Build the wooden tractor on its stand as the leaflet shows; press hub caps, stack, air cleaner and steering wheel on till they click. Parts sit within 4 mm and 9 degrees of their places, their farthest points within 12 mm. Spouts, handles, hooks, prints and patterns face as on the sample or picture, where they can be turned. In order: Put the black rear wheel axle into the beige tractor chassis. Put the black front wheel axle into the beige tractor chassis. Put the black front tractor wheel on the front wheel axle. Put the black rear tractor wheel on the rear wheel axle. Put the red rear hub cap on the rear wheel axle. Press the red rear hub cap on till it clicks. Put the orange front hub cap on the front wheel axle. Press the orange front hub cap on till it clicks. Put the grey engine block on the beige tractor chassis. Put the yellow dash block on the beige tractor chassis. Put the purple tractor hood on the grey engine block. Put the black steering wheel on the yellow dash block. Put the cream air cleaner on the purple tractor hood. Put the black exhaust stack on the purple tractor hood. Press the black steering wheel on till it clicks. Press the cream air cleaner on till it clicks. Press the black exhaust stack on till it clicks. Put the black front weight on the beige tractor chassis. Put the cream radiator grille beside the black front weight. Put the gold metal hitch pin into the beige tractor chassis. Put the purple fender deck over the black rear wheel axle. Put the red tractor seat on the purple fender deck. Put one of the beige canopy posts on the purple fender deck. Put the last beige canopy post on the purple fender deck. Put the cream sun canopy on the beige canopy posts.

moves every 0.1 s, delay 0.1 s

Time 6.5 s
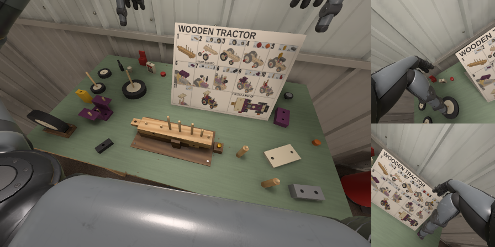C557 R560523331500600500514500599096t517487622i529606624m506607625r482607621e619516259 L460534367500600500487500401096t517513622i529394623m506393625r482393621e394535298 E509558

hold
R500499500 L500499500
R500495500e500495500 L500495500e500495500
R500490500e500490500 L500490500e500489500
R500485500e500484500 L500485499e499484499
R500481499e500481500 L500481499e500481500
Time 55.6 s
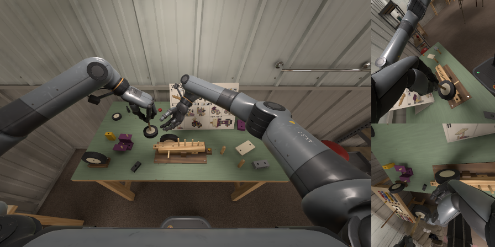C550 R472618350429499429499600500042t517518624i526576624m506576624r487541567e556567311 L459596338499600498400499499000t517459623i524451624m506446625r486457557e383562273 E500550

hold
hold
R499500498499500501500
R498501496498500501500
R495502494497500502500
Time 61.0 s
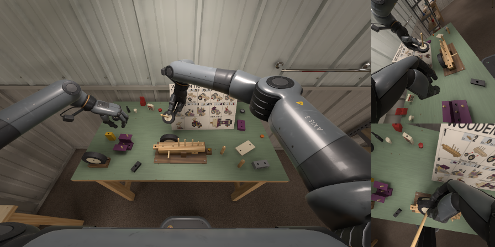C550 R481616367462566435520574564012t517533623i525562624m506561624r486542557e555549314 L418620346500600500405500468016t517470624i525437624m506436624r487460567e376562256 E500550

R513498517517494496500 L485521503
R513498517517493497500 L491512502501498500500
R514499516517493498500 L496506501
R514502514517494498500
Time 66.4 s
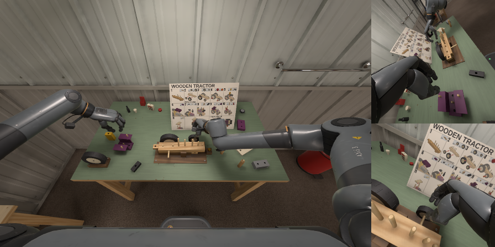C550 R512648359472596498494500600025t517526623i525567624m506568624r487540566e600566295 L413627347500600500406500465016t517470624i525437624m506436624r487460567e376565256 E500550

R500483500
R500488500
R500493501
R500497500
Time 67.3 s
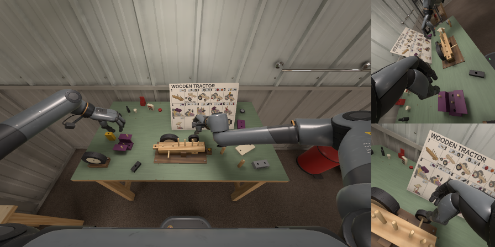C550 R513641359472596498494500600025t517526623i525568624m506568624r487540566e601560297 L413627347500600500406500465016t517470624i525437624m506436624r487460567e376565257 E500550

B536500500
B538500500
R500503505 B530500500
hold
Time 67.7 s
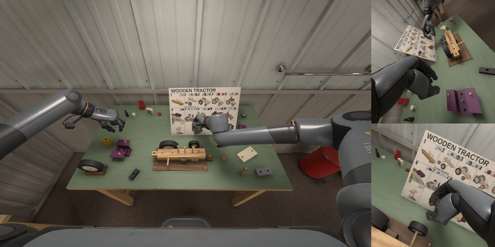C550 R513642358472596498494501600025t517526623i525568624m506568624r487540566e601560295 L413627347500600500406500465016t517470624i525437624m506436624r487460567e376565255 E500550

hold
hold
hold
hold
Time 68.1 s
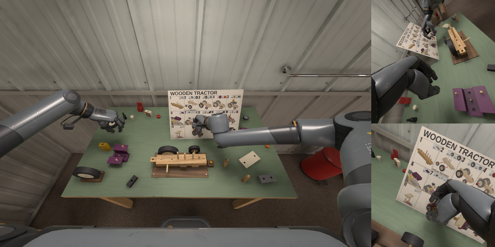C550 R512642356472596497494501600025t517526623i525568624m506568624r487540566e602560291 L413627345500600499406500465016t517470624i525437624m506436624r487460567e376563250 E500550

hold
hold
hold
hold
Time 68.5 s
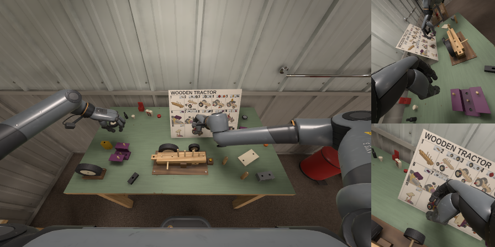C550 R513642359472596498494501600025t517526623i525568624m506568624r487540566e601560295 L413627347500600500406500465016t517470624i525437624m506436624r487460567e377565255 E500550

hold
hold
hold
hold
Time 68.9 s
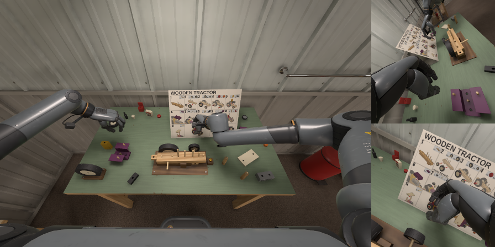C549 R512641359472596498494500600025t517526623i525568624m506568624r487540566e601560297 L413627348500600500406500465016t517470624i525437624m506436624r487460567e376565257 E500550

R500501502 L500501502
hold
hold
hold
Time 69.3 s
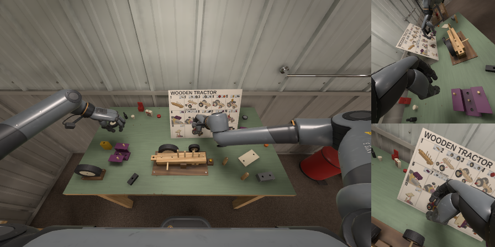C550 R513642359472596498494501600025t517526623i525568624m506568624r487540566e601560295 L413627347500600500406500465016t517470624i525437624m506436624r487460567e376565255 E500550

hold
hold
L500500501
hold
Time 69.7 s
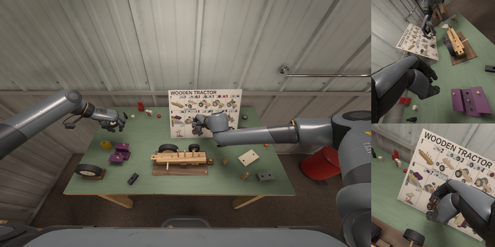C550 R512642359472596498494500600025t517526623i525568624m506568624r487540566e601560295 L413627347500600500406500465016t517470624i525437624m506436624r487460567e376565256 E500550

hold
hold
hold
R500498500
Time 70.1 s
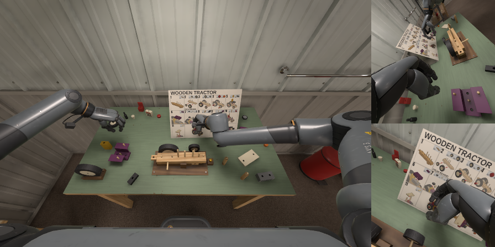C550 R512641359472596498494500600025t517526623i525568624m506568624r487540566e601560296 L413627348500600500406500465016t517470624i525437624m506436624r487460567e377565256 E500550

R500495500
R500491500
R500487500
R500486500 L500500500
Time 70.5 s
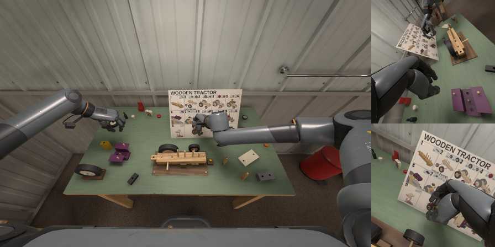C550 R512640359472596498494500600025t517526623i525568624m506568624r487540566e602559296 L413627348500600500406500465016t517470624i525437624m506436624r487460567e377565256 E500550

R500488500
R501492500
R500495500
hold
